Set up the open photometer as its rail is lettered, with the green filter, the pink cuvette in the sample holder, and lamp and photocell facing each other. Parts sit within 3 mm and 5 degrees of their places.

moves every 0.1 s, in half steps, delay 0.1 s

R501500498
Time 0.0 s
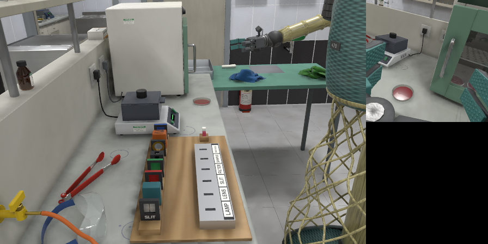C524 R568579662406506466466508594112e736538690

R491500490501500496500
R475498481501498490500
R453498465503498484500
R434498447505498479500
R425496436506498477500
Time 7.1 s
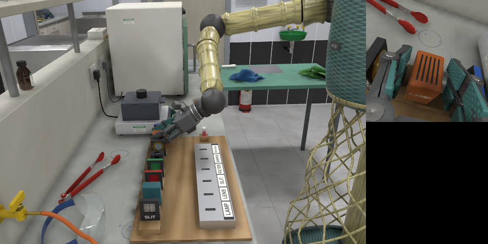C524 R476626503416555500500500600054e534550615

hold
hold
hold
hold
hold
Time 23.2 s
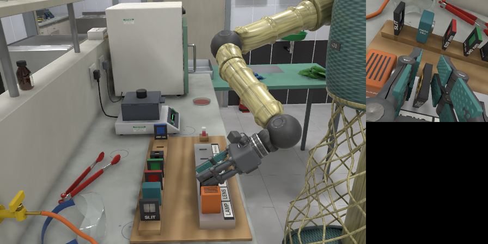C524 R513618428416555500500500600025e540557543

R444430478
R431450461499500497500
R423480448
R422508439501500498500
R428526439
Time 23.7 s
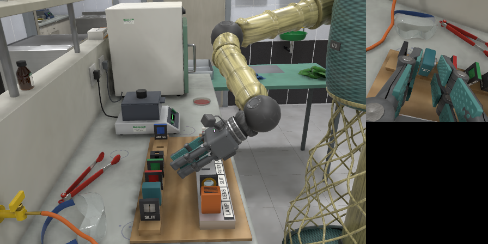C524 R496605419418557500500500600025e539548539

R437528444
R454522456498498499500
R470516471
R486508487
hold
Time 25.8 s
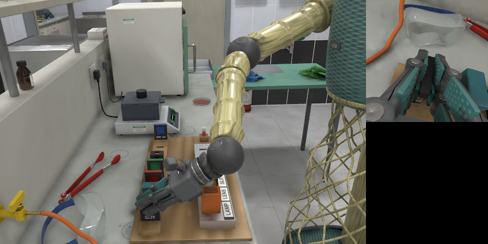C524 R476625408418558500500500600010e551559520

R500498500500500500496
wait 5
R502482501
R502464501
R508446503
R519436507
R535428521
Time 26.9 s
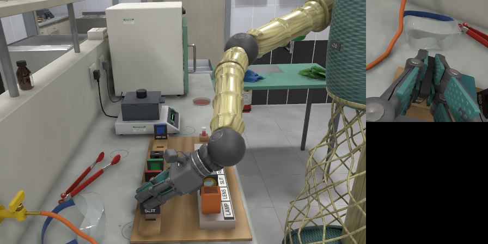C524 R477618408418558500500500600010e549556522

R553432537
R563450558
R568474572
R567496580
R567506582
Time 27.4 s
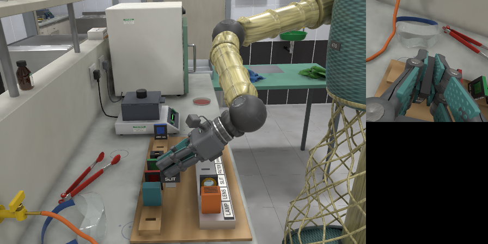C524 R491603420418557499499501600010e539547538

R569512583
R567518580
R564536567
R556550551
R537552528
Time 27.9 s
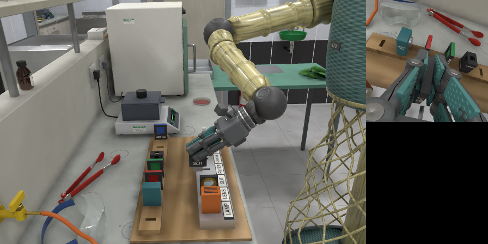C524 R509608441418557499499501600010e534549557

R518542510
R506524502
hold
hold
hold
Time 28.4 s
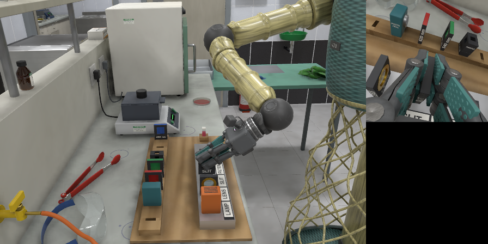C524 R514616445418557500500500600010e534553558

R500502500
R501508498
R503510499
R502510501
R502510501
R500512500
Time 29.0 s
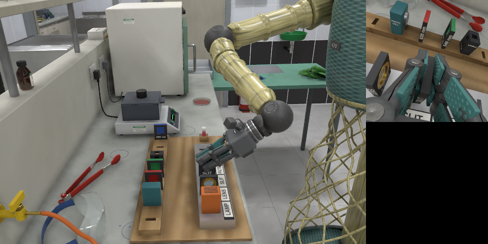C524 R514618445418558500500500600010e535555558

R500512500
R500510500
R500510500
R502510501
R502510501
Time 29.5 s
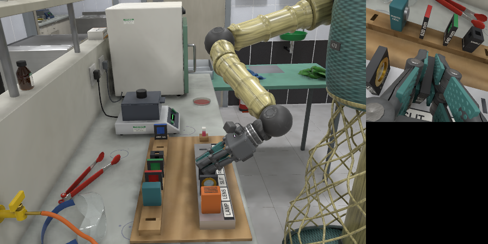C524 R514621445418558500500500600010e535556558

R500508500
hold
hold
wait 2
R500500500500500500514
hold
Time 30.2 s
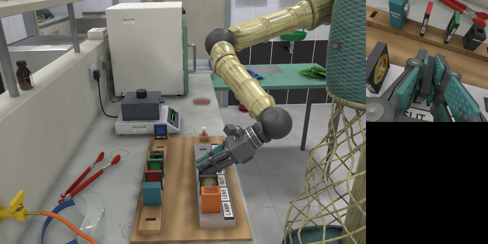C524 R514623445418558500500500600010e535557558

hold
hold
hold
hold
hold
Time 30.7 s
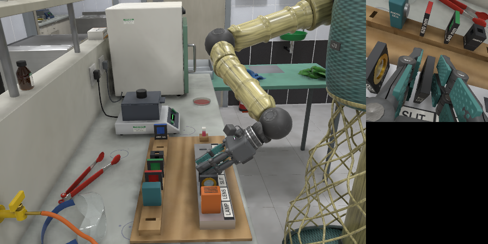C524 R514623445418558500500500600024e535557558

hold
R500496500
R496480499
R487462500
R468444506499500502500
R447436513
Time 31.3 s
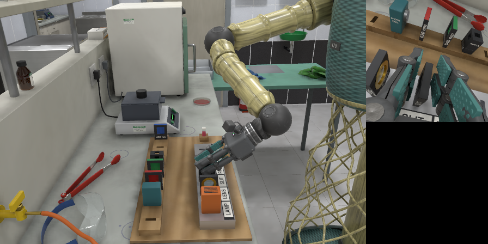C524 R513619445418557500500500600024e535555558

R426454523501500503500
R411478531
R410498534
R419510533499500502500
R438512527
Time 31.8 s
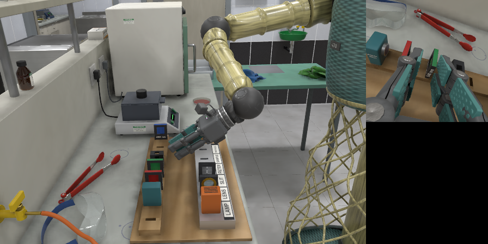C524 R493609451417556500500500600024e532547567

R461508516
R481504506499498502500
hold
hold
hold
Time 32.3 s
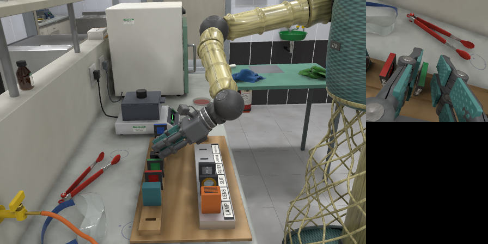C524 R483611455416555500500500600024e531547571

R493518502
R485538501
R477554500
R475558500
R481548500
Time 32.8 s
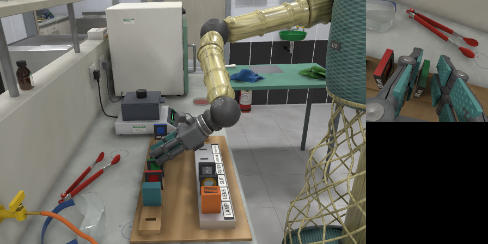C524 R479618455417555500500500600024e532551570

R490530499
R496514499
R500504500
hold
hold
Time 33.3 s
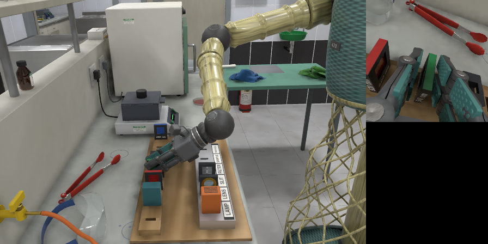C524 R476626455416555500500500600024e533555569

R500498500500500500482
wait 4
R500500500500500500496
hold
hold
R501482498
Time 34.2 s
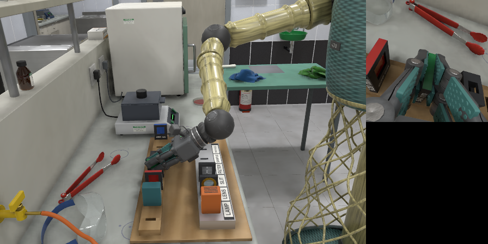C524 R476626455416555500500500600010e533555569

R504466499
R518456502
R537460504
R564468510
R588478514
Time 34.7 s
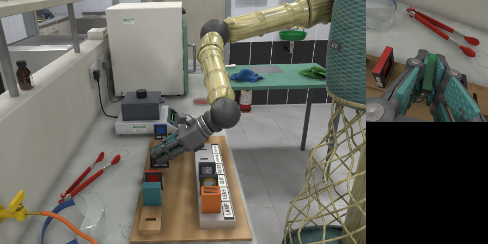C524 R482617456416555499499500600010e532550571

R601484514
R604488513
R599496513e503514499
R589504512e504520495
R559516508
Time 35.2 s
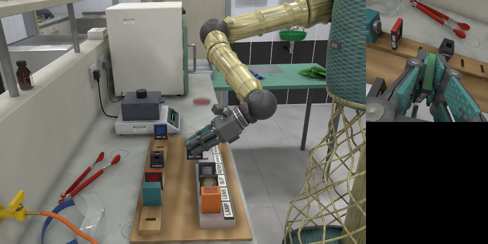C524 R509614460416555499499500600010e531550574

R528522503
R508518501
R503508499
hold
hold
hold
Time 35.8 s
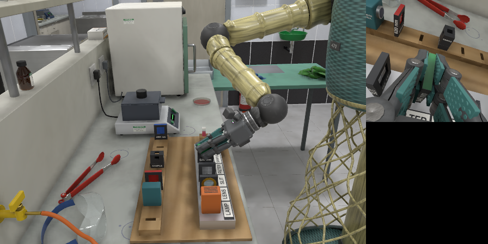C524 R515617460416555500500500600010e532554573

R500504500
R502508501
R503510499
R501512498
R500512500
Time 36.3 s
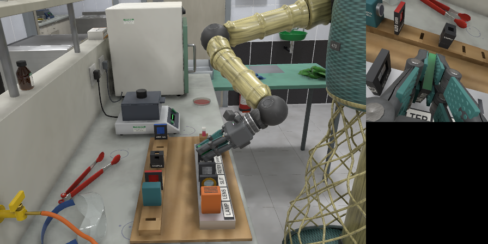C524 R515619460416555500500500600010e532555572

R500510500
R502510501
R502510501
R500512500
R500512500
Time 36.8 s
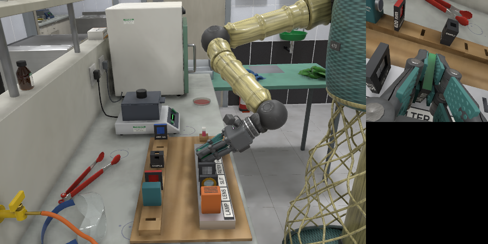C524 R515622460416555500500500600010e533556572

R502510501
hold
hold
R500500500500500500531
hold
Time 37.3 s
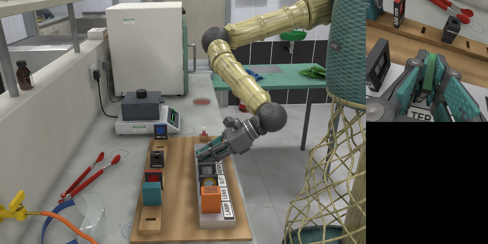C524 R515624460416555500500500600010e533557572

hold
hold
hold
hold
R496482501
R485464501
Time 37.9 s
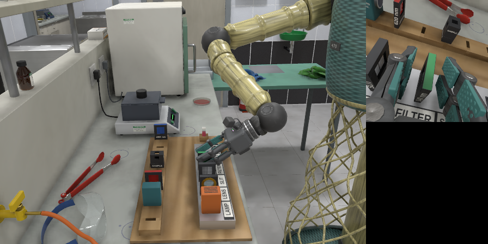C524 R515624460416555500500500600041e533558572

R463452508
R441450518
R423456528
R414470534501500498500
R415482532
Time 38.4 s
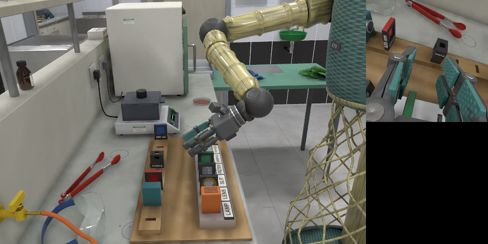C524 R502612464416555500500500600041e531549579

R420488529
R442500520
R464508511
R485508506
hold
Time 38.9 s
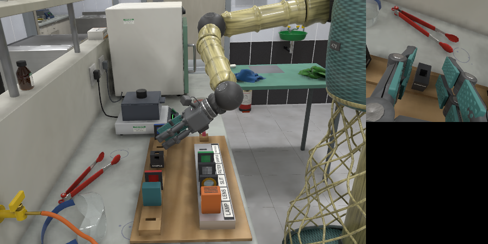C524 R484611471417556500500500600041e530546586

R500500500
hold
R500502500
R496514501
R489528501
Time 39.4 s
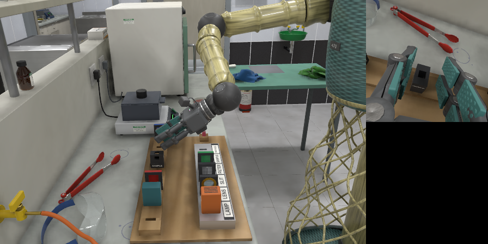C524 R483612471417556500500500600041e530546587

R481544500
R477552500
R479552499
R485542499
R489528501
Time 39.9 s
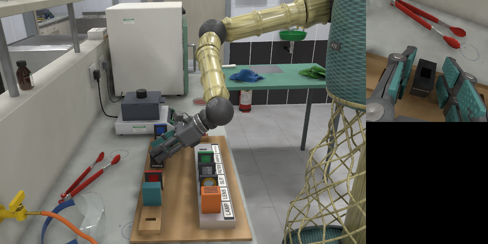C524 R478624471417556500500500600041e531552585

R492520499
hold
R500504500
hold
hold
R500498500500500500478
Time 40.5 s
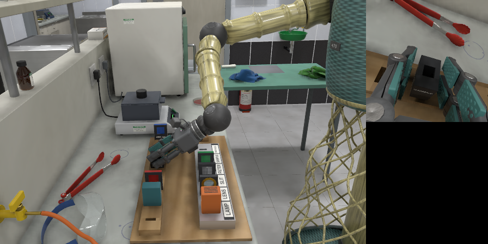C524 R477628471417556500500500600041e532555584

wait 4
R500500500500500500491
hold
hold
R502482501
R504466499
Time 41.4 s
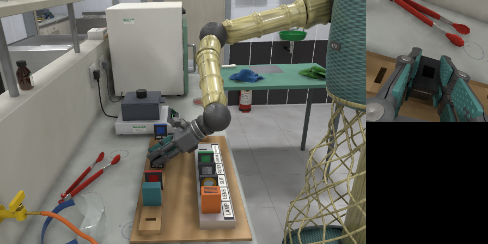C524 R476628471417556500500500600027e532554584

R516456501
R537458504
R567464508
R591478512
R599486513
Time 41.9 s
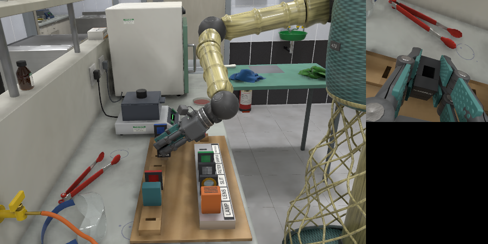C524 R485618472417556499499500600027e531549587

R600490511
R597496513
R589502512
R559514506
R529522502
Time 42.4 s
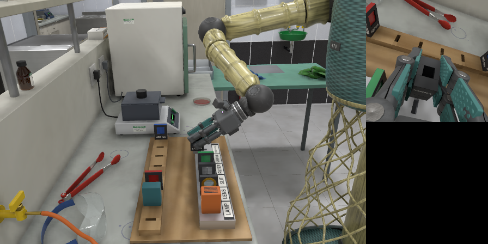C524 R511615476417555499499500600027e531551589

R510518501
hold
hold
hold
R501502498
